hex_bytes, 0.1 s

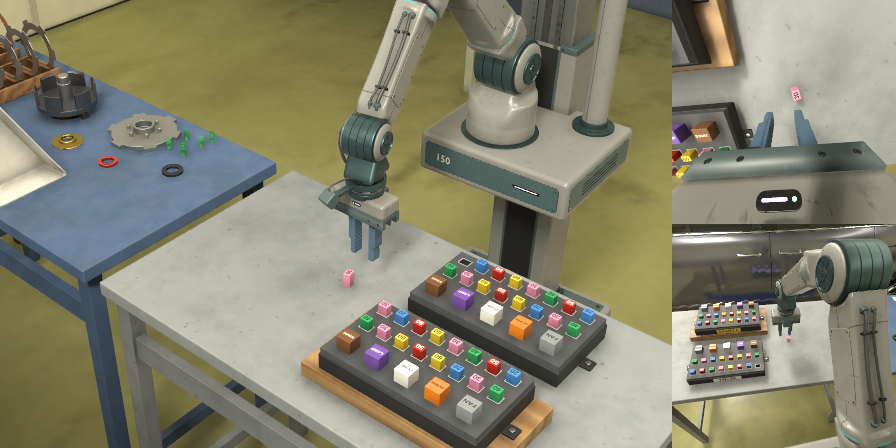R 51 1025 1418, 1 100 0, -76 1 65, 29. Camera 1107, 0 57 82, 100 0 0

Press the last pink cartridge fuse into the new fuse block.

8308518547FD80A744BBE
